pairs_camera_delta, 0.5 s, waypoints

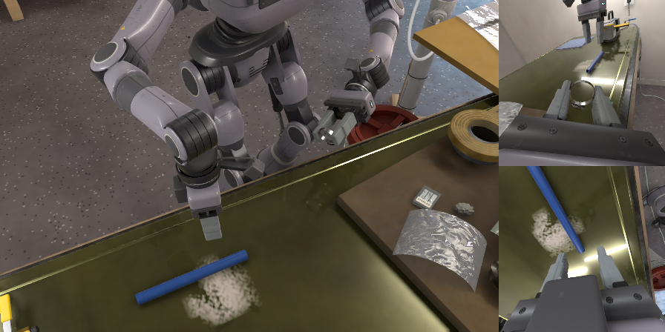R -69 96 780, 7 68 73, -17 -71 68, 51. L 166 -64 923, -58 71 -40, -70 -18 70, 37. Camera 783, 0 -65 -76

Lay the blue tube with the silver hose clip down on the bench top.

R: position x=-39 y=+52 z=-5 rotation rx=-5.5 ry=-17.2 rz=-1.2 grip=+3 | L: position x=+8 y=-13 z=+11 rotation rx=-0.3 ry=-5.5 rz=+4.9 grip=-10
